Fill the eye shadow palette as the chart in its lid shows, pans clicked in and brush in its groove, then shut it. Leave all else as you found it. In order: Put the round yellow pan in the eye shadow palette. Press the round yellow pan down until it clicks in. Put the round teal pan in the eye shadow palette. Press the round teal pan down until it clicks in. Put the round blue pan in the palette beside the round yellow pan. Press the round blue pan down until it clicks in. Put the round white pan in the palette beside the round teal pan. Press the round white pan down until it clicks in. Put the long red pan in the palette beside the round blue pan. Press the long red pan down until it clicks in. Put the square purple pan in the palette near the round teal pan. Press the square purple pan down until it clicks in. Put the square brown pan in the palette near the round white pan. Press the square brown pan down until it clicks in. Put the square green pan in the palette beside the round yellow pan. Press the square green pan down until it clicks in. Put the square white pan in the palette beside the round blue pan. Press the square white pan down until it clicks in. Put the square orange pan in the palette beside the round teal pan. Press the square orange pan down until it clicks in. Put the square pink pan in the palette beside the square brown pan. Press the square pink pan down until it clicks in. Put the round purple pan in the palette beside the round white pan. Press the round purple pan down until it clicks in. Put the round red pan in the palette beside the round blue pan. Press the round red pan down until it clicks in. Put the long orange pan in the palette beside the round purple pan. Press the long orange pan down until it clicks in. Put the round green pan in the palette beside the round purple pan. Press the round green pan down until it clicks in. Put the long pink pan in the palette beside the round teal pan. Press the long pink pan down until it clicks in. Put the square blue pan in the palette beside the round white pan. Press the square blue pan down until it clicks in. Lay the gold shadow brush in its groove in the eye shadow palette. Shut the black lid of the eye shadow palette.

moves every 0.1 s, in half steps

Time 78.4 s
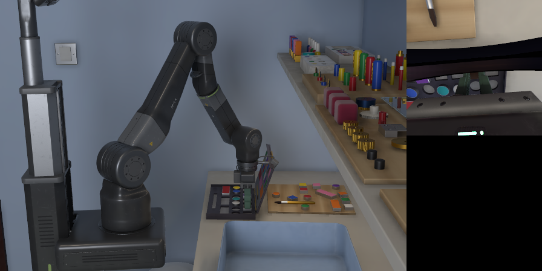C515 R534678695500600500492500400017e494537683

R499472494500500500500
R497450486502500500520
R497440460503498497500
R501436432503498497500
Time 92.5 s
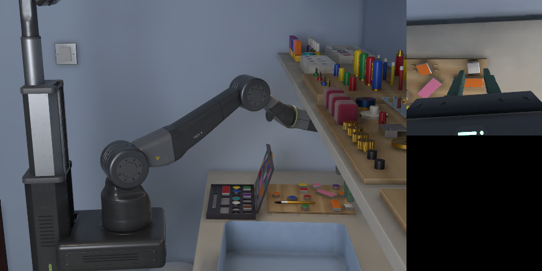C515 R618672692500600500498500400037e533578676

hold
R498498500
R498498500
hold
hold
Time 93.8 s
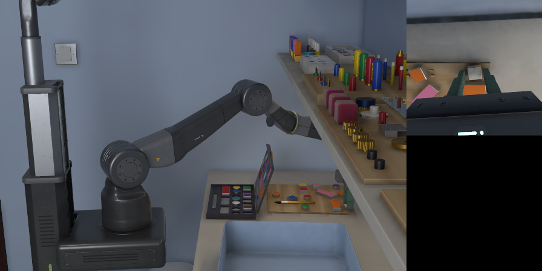C515 R618678693500600500498500400037e534582677

hold
R500498498500500500463
hold
hold
hold
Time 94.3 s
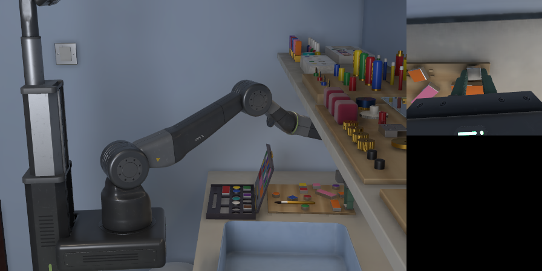C515 R618679693500600500498500400027e535582677

hold
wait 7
R496476501
R491456506
R476450530498500498500
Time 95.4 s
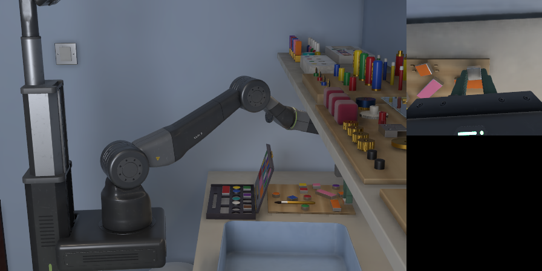C515 R617673694500600500498500400027e533579677

R459456554
R445464572496500501500
R442470577
R440474579498502500500
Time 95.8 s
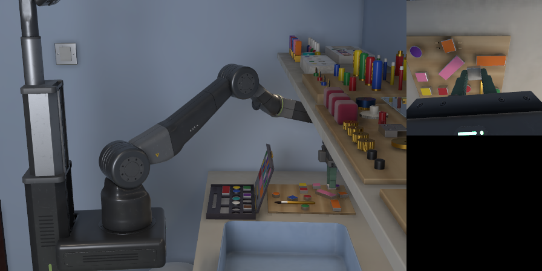C515 R605665711500600497498497400027e525570684

R438478580496502501500
R436478580
R438480580498502500500
R438480578498502500500
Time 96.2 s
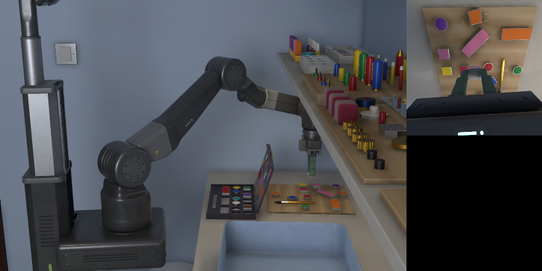C515 R591661729500600495496495400027e516565694

R436480578498500500500
R436480578498500500500
R433480577498502500500
R431480575498502500500
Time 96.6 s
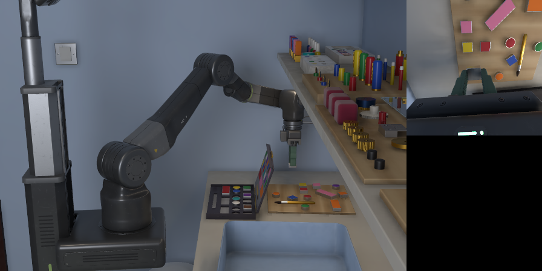C515 R577657747500600493495493400027e507563702

R428480572
R422482565498500500500
R415486552500502498500
R407492525
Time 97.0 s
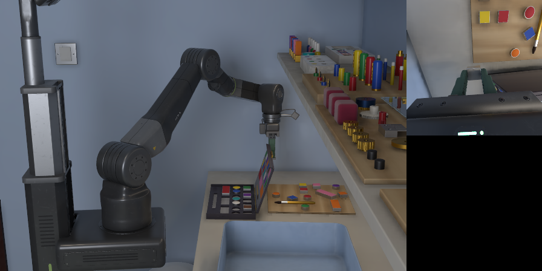C515 R560654760501600492494492400027e497560709

R403498499504502499500
R415514468506502501500
R429528442
R448538424506500501500
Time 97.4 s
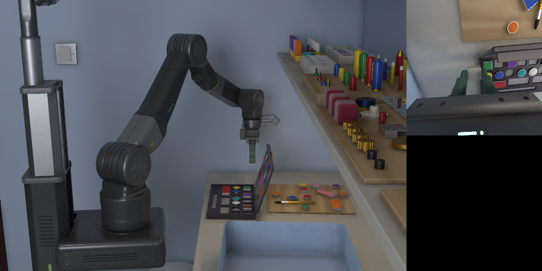C515 R542659752501600495494495400027e487548704

R460542417506502501500
R473548416506502501500
R483552426
R491548451502500500500
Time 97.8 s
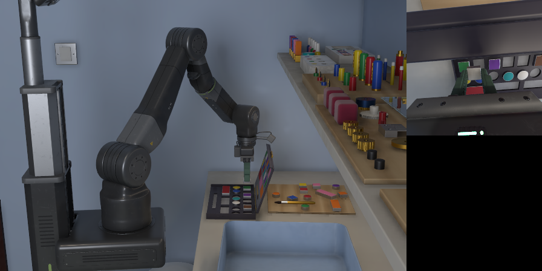C515 R537670735500600499493499400027e486542698

R496540474
R498522490
hold
hold
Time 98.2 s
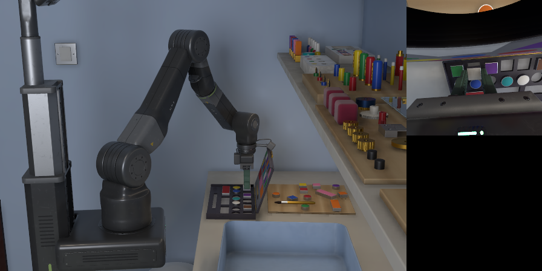C515 R537674733500600500493500400027e488544699

R498506498
R500514498
R500514500
R500508500
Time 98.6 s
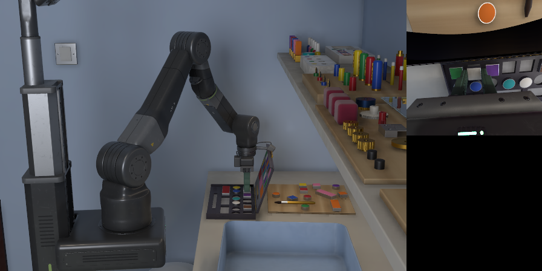C515 R537677733500600499493499400027e489546700

R498506498
hold
R498500498
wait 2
R500498498500500502510
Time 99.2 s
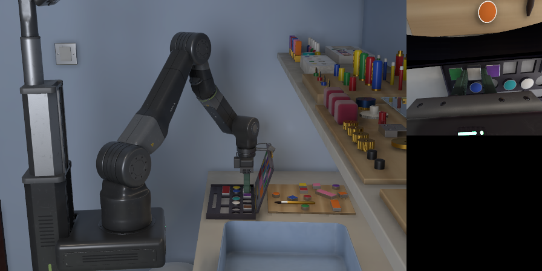C515 R537678733501600500493500400027e489546700

R500498498500500502504
hold
hold
hold
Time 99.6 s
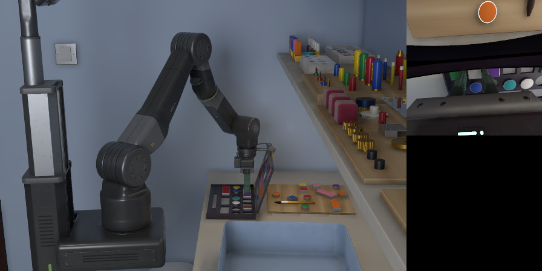C515 R537678733500600500493500400031e490546700

hold
R500496498
R500490498
R499488496502500500486
hold
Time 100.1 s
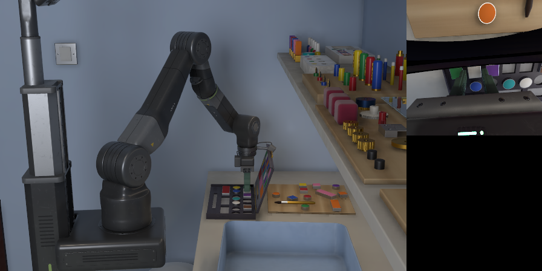C515 R537677733500600500493500400031e489546700

hold
hold
hold
hold
R498500500
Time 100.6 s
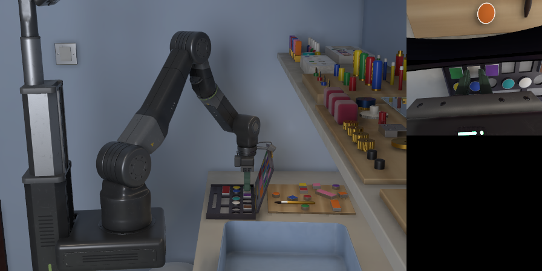C515 R537676733500600500493500400017e489545699

R498506500
R500512498
R499514496
R499516496
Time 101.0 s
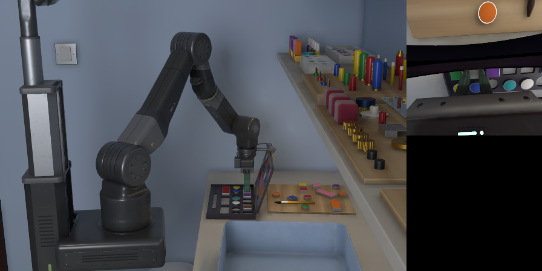C515 R537678733500600501493501400017e490546700

R497522497
R497524497
R497524497
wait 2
R497510497
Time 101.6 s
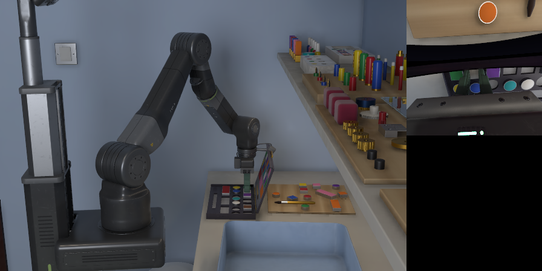C515 R537678733500600501493501400017e490547700

R498494498
R498476500
R499460506500500498520
R503458532498500498500
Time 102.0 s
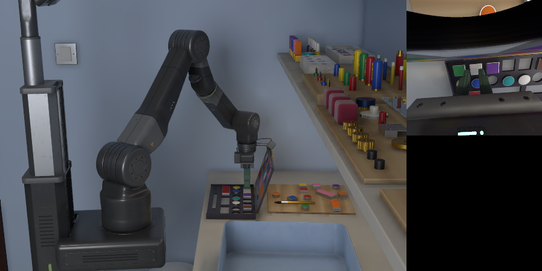C515 R537672735500600500492500400017e488544699

R508464564494498499500
R513474585491498498500
R517480593491496496500
R531486589491496496500
